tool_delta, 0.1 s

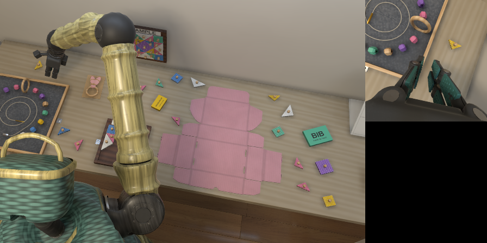R -534 1352 963, -36 93 2, 9 1 100, 22. Base. Camera 2251, 3 88 47, 100 -3 0

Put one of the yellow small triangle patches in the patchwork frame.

R547538519493501512500 B500500500
